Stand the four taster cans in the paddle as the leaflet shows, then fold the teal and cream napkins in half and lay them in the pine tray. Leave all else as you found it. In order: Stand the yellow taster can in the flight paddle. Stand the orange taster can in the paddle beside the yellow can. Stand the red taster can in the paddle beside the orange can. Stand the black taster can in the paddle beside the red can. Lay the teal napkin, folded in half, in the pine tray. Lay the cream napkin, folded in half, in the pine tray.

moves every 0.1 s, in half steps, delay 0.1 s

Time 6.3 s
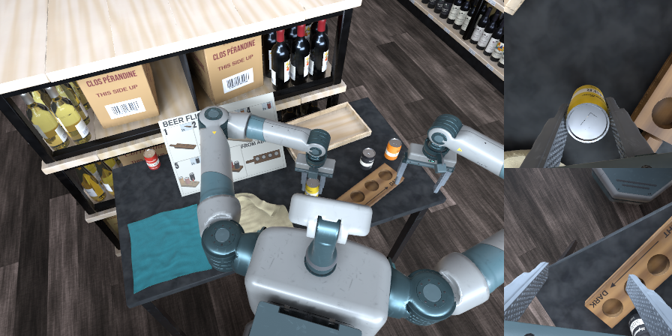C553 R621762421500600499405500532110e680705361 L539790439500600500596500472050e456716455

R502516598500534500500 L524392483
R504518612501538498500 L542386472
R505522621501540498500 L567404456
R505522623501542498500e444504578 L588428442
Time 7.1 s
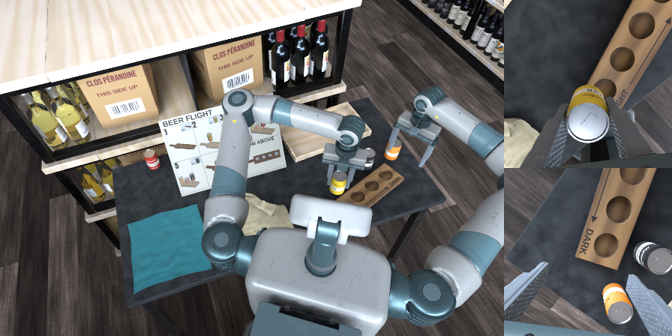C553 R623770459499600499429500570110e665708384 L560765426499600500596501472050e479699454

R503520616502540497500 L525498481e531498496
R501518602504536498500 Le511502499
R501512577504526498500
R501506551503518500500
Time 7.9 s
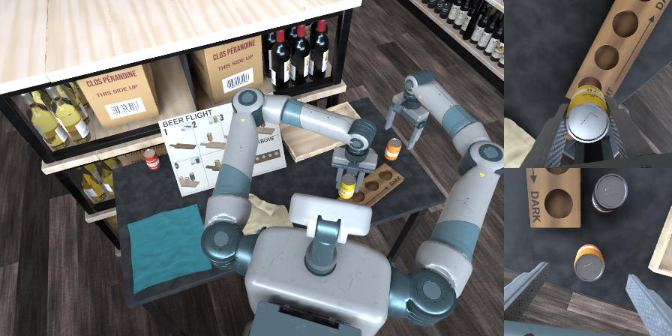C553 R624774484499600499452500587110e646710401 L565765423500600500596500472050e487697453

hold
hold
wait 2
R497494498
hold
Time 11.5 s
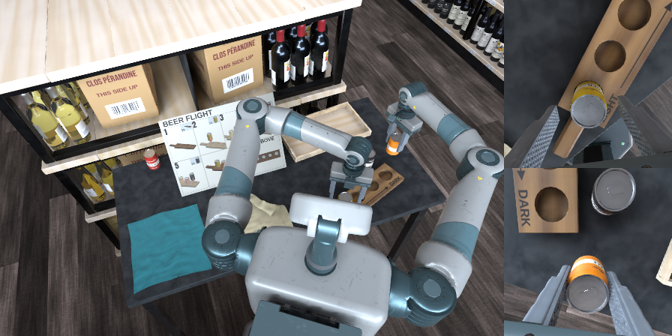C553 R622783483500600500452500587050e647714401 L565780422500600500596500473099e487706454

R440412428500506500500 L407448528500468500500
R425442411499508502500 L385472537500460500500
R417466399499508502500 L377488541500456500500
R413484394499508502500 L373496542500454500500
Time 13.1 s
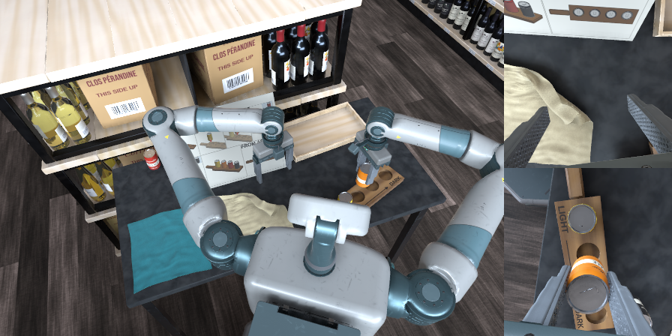C553 R581765434500600500463500593050e656703393 L504769443500600499588500548110e419702442

hold
L500498497
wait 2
R502500497 L502498497
hold
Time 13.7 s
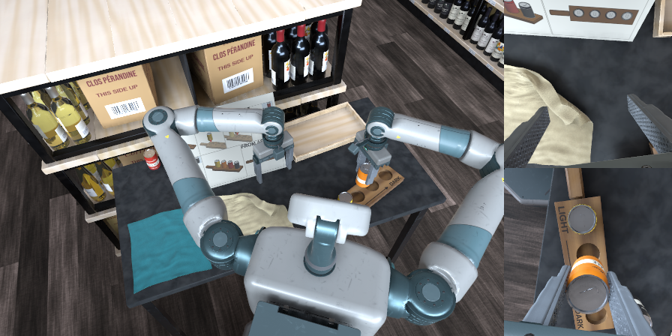C553 R581765434500600500463500593050e656703393 L504769443500600500588500548110e419702442

hold
hold
hold
R500506497
R497518498
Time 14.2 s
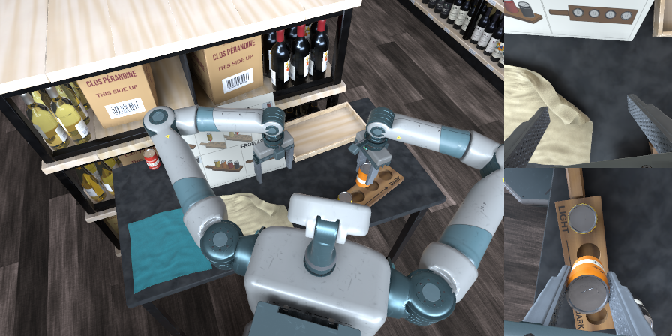C553 R581766433500600500463500593050e656703393 L504769443500600500588500548110e420702443

R495542496
R492562497
R494576495
R495580496
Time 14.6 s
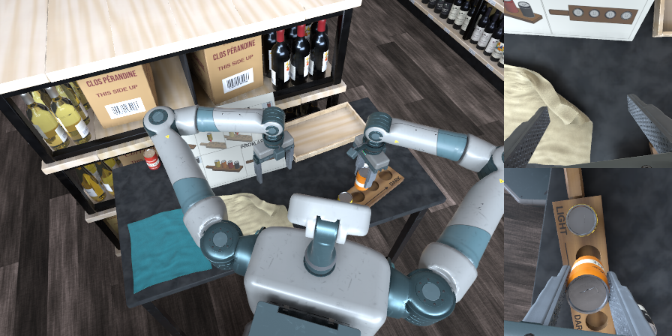C553 R581772433500600500463500593050e656707394 L504769443500600500588500548110e420702443

R498570496
R500556497
R500540497
R501532498
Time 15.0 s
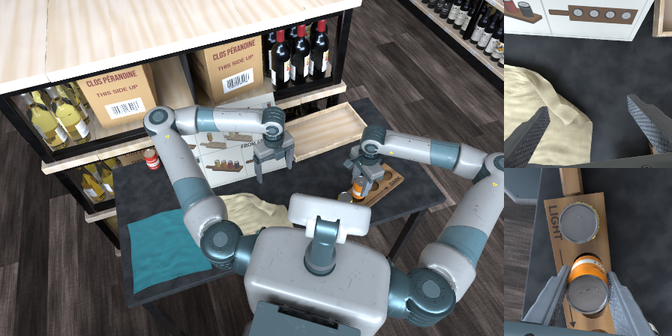C553 R580785433500600500463500593050e655715394 L504769443500600500588500548110e420702443

R501526498
R501522498
R500512497
hold
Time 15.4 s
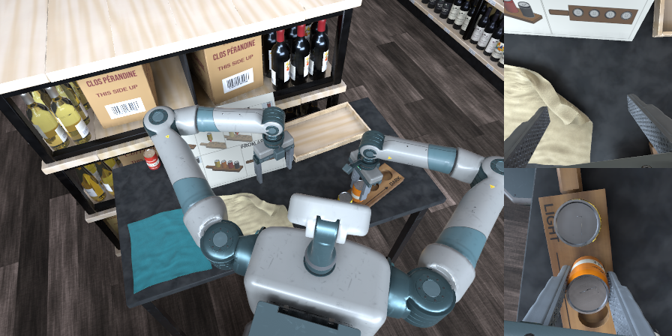C553 R580790433500600500463500593050e655718394 L504769443500600500588500548110e420702443

R500500497
hold
hold
R501500498500500500531
hold
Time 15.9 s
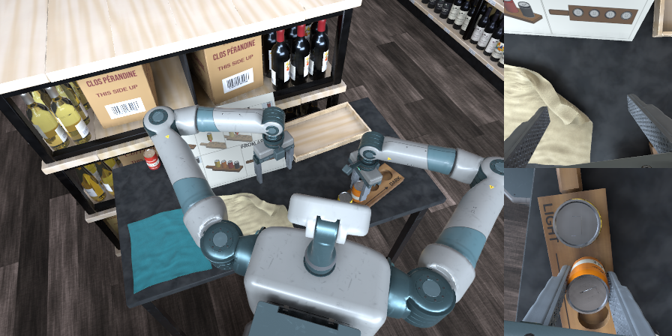C553 R580791433500600500463500593050e655719394 L504769443500600500588500548110e420702443

R501500498
hold
R500492497 L494498498
R500482497 L482498496
R500460497 L457500497
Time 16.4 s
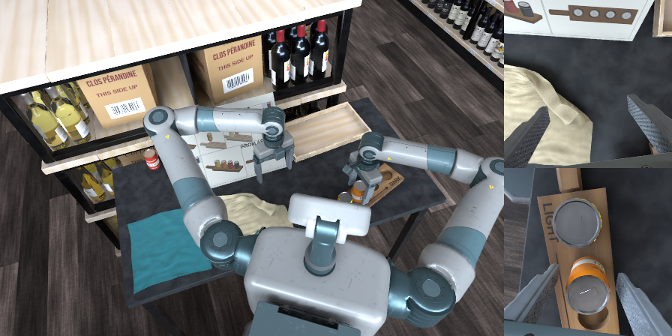C553 R580791433500600500463500593081e655719394 L504769443500600500588500548110e419702443

R501434496500502500500e501454498 L430500496
R500414490500504500477 L401500496
R502406481500510500500 L383498497
R503418467500518500500 L371498496
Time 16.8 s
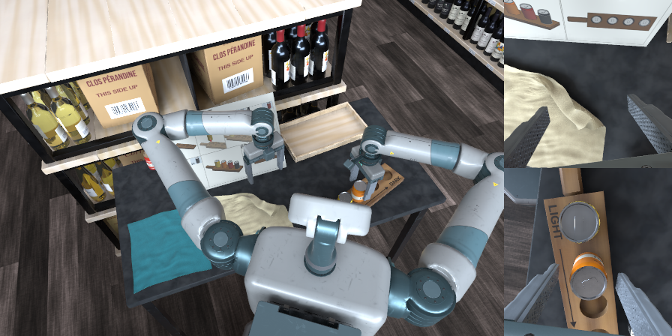C553 R580782433500600500464500593081e656712394 L494770443500600500588500548110e409704436

R507440452500526500500 L368498496
R510464442499534502500 L368500496
R512482433499538502500 L368500496
R513492429500542500500 L368500496
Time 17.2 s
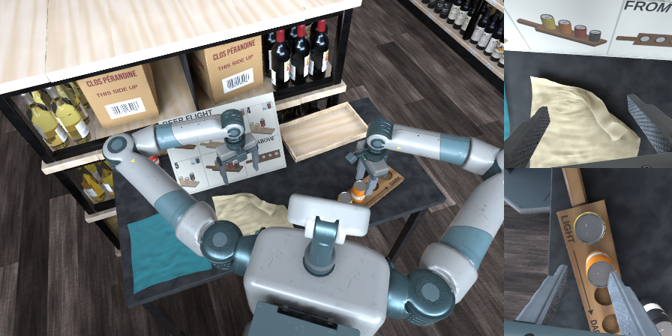C553 R581770426500600500477500597058e658705391 L471770443501600500588499548110e390708420

R511498425500542500500 L368498496
R511500425500544500500 L368498496
R512500423499544502500 L368498496
R511500427499542502500e521488473 L368500496
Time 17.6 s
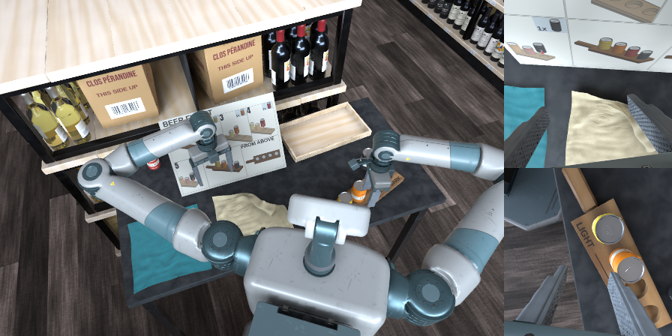C553 R583769414500600501502499600058e663704386 L448770443501600500588499548110e375713400

R512498433497538500500 L368500496
R510498445498530499500 L368500496e469518410
R506500459498522499500 L366500496e477522416
R504500475500514500500 L367498498e482522425
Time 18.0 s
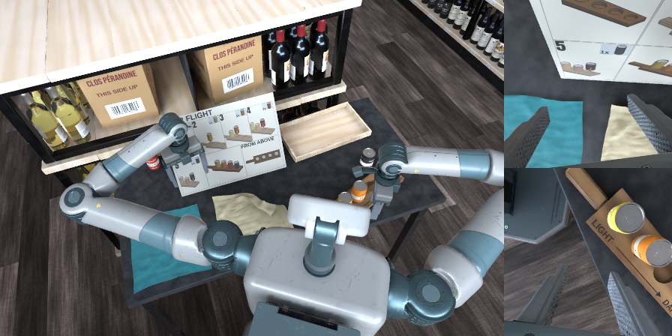C553 R584769403500600500525500597058e666702381 L425770443501600500588499548110e368716381

R503498487 L368498500e486522433
L368498506
L371500516500498503500
L378502536500494503500
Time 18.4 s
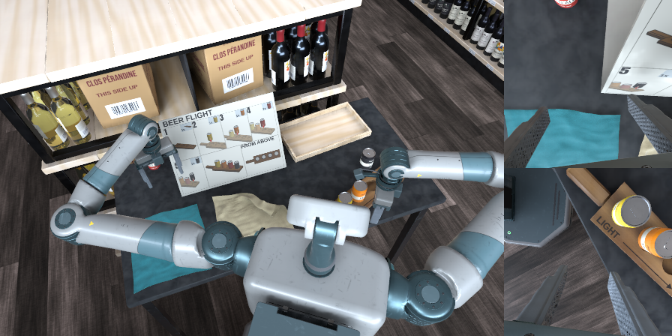C553 R585769400500600500531500595058e667701380 L402770443501600500588499548110e364720369

R501500498 L390502559500492503500
L409502584500490503500
L430502605500488503500
L451504617502488501500
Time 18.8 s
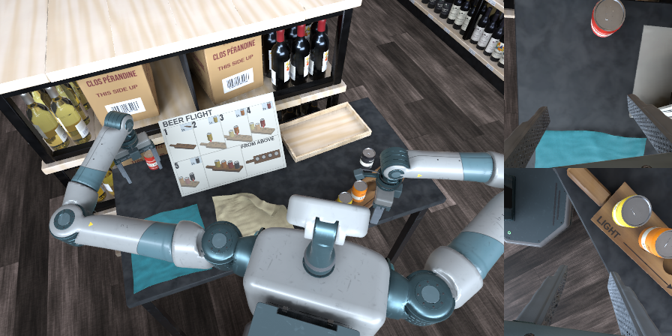C553 R585769400500600500531500595058e667702380 L382771452501600499586500551110e365719370

L469506618503486502500
L487508607503488502500
L510508594
L525508575502500504500
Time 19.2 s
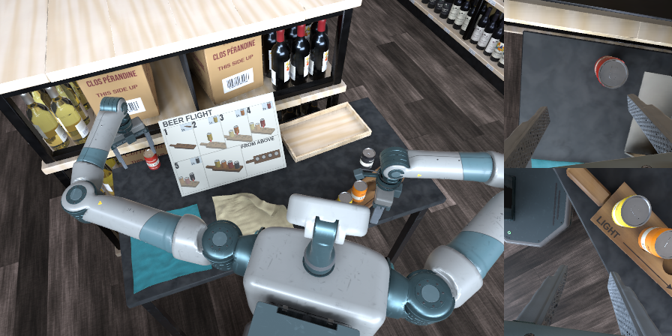C553 R585770400500600500531500595058e667702380 L375773471501600499582499558110e370715387

L530506556503506502500
L524502534502508501500
hold
hold
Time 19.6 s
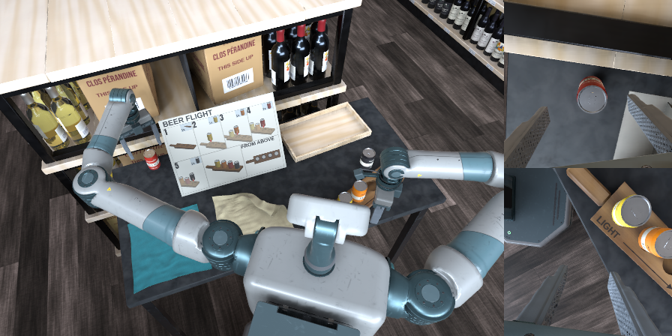C553 R585770400500600500531500595058e667701380 L378774482500600500582500557110e374714397

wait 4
L503496500
hold
hold
L502506497
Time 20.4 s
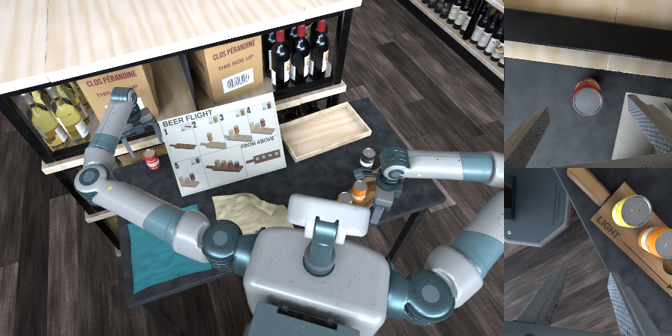C553 R585769400500600500531500595058e667701380 L379774483500600500583500556110e375714398

L502518497
L502542497
L502560497
L502574497
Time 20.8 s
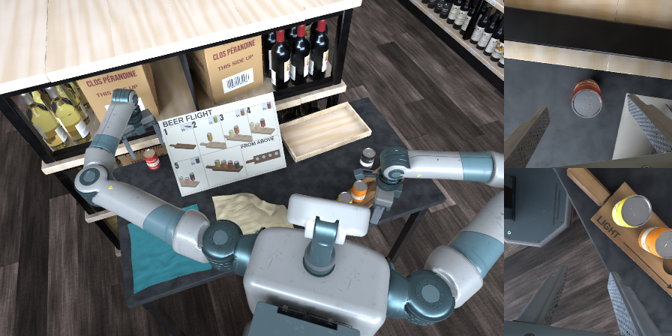C553 R585769400500600500531500595058e667701380 L379777483500600500583500556110e375715398

L501574496
L501560496
L502540497
L502520497
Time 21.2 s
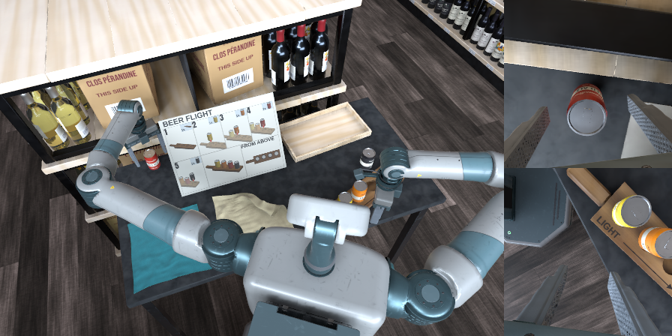C553 R585769400500600500531500595058e667701380 L379790483500600500583500556110e375717398

hold
hold
L500498497500500500460
L500498497500500500460
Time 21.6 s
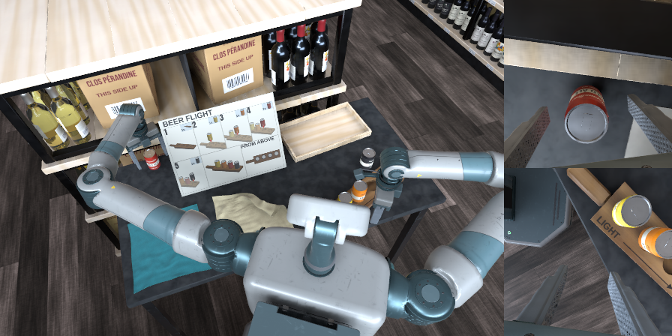C553 R585769400500600500531500595058e667701380 L380793483500600500583500556110e375717398

L501498498500500500460
L501496498500500500475
L501496498
hold
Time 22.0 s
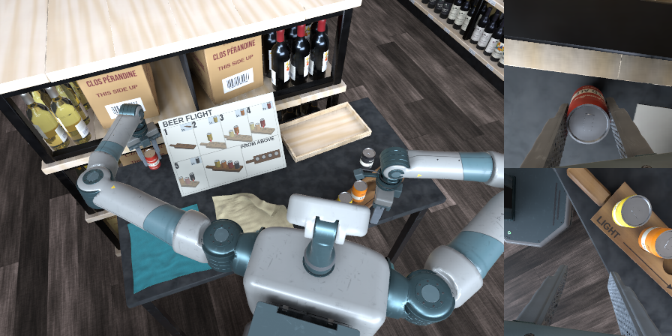C553 R585769400500600500531500595058e667701380 L380793483500600500583500556050e375717398

hold
hold
L502484497
Re499504502 L502466497e500488503
L501436498
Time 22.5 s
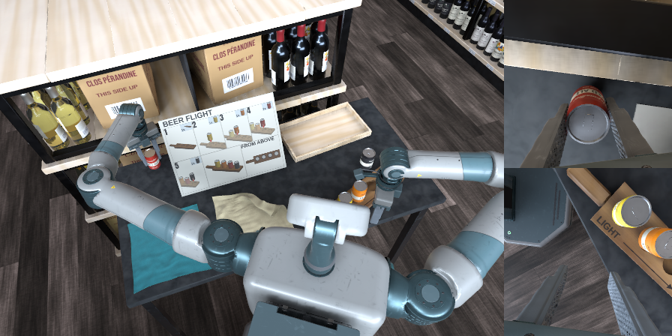C553 R585769400500600500531500595058e667701380 L380792483500600500583500556050e375717398

L501406498
L502382497
L502372494
L509382482500502500500
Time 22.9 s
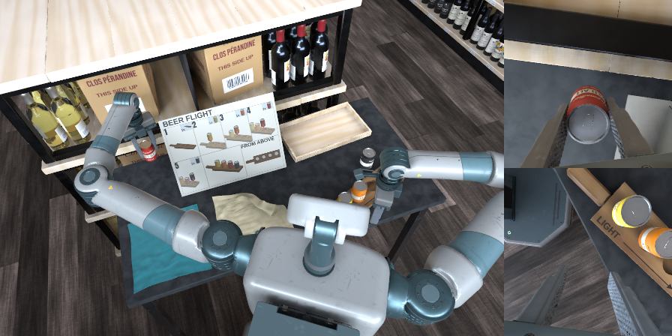C553 R585769400500600500531500595058e667702380 L380777483500600500583500556050e374715398

L517402465499504502500
L532430436499508502500
L543450412500510500500
L555464394500514500500
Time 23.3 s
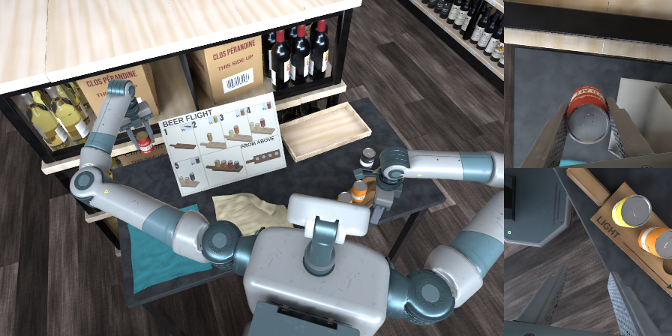C553 R585769400500600500531500595058e667702380 L383761477500600500585500553050e373713395

L566468387498514499500
L579474386498518499500
L590480395498518499500
L603490408498522499500
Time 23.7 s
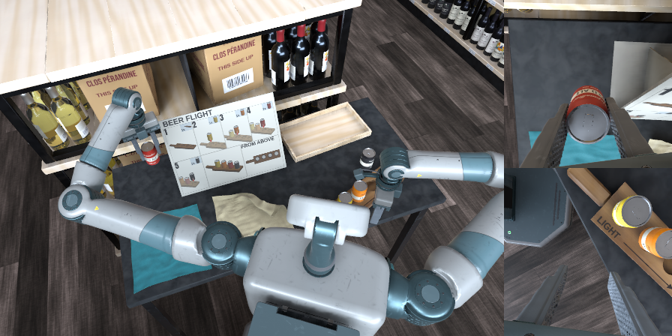C553 R585769400500600500531500595058e667702380 L394756458499600501589501545050e368715383

L615494425497522498500
L627498442497524498500
L635500458497524498500
L637500468498526499500
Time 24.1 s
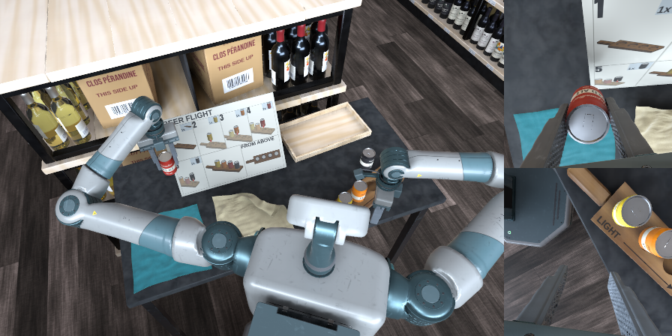C553 R585769400500600500531500595058e667702380 L413755446499600501594501533050e367716379

L639500472500526497500
L641500473500526497500e534476580
L639500475498526496500e542470589
L641500479498526499500e550460598
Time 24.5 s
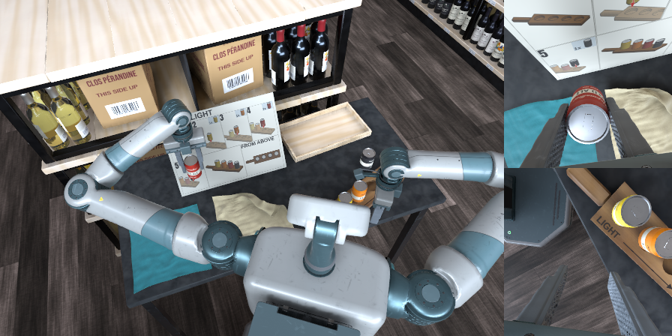C553 R585769400500600500531500595058e667702380 L436756442499600501598501519050e371713390

L642500484498526499500e564458609
L643500493498524499500
L642500497500524497500
L641502499500524497500
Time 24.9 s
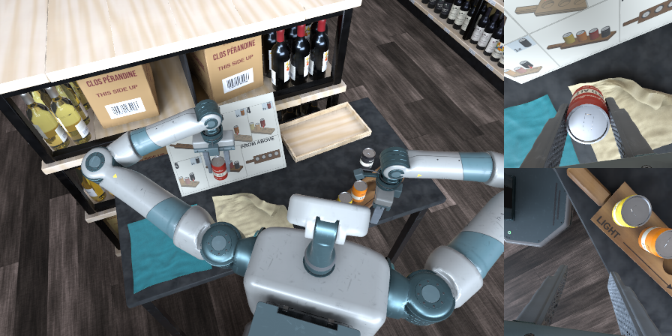C553 R585769400500600500531500595058e667702380 L460756440499600500600501504050e381706408

L641500496500526497500
L643500490498526499500
L640500483498526499500e619466598
L640500477498524499500
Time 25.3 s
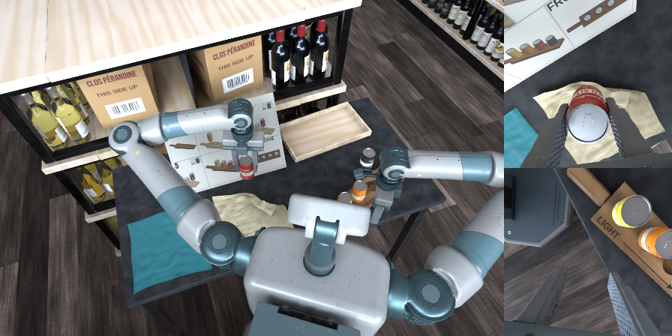C553 R585769400500600500531500595058e667702381 L483756439499600500599501489050e398700427

L637498475500524497500
L636498472500524497500
L636500472501526498500
L637500475501526498500
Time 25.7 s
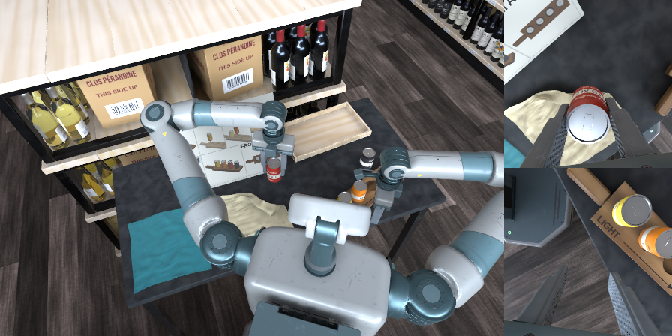C553 R585769400500600500531500595058e667702381 L507757435500600500597500475050e420695442

L637500475501526498500e645484548
L637500478500524497500e644486537
L634500481498524499500
L633500492500524500500
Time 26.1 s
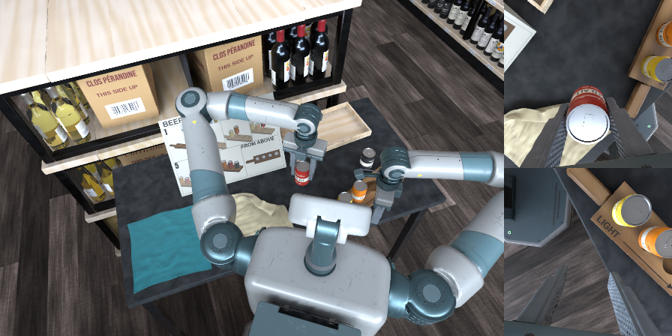C553 R585770400500600500531500595058e667702381 L531757432499600500592500460050e446692451

L634498504501524498500
L634498516501524498500
L633500525501524498500
L629502533501522498500
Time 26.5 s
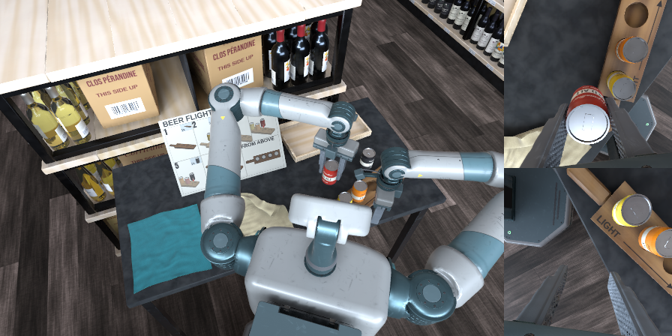C553 R585769400500600500531500595058e667702381 L554757432499600499585501447050e470692453

L628504537502522497500
L626512540502522497500e614516485
L624520539502522497500e613518479
L616528537501520498500
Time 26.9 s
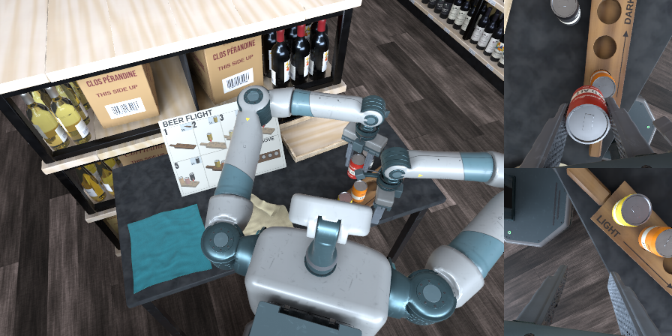C553 R585769400500600500531500595058e667702381 L577759439499600499577500436050e491694452

L602532535501518498500
L576528526501514498500
L551520519
L524508511502504497500
